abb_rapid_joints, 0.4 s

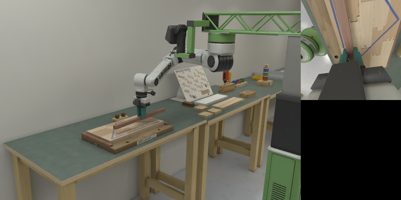R joints 21 92 -114 124 77 -69 12, 705 221 108, 0 0 -100, 100 7 0, 20. Torso joints 499. Base. Camera -535 1408 677, 68 -69 -26, -71 -70 1
MoveAbsJ [20.8,91.8,-114.0,124.5,77.3,-69.3,11.5], vmax, fine, tool0;
g_MoveTo 20.3;
Set_torso [498.8];
Set_base [0.0,0.0,0.0];

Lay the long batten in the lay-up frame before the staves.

MoveAbsJ [10.7,87.2,-114.8,126.4,72.5,-71.8,24.9], vmax, fine, tool0;
g_MoveTo 0.0;
Set_torso [503.9];
Set_base [-0.1,0.0,0.0];
